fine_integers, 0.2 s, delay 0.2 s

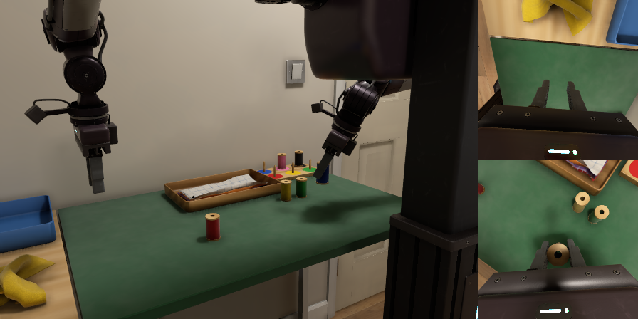R 288 -43 893, 33 30 -90, 66 -75 -1, 32. L 273 506 954, 10 0 -99, 99 6 10, 32. Base. Camera -472 554 1164, 88 -42 -24, -44 -90 -2
28769,-4301,89291,-27159,-10292,-6310,3235,27252,50633,95375,21055,22335,1101,3194,0,0,0

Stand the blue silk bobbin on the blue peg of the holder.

37842,-5539,89471,-28330,-7876,-6540,2823,27240,50649,95345,21058,22336,1104,3194,-8,-10,-2
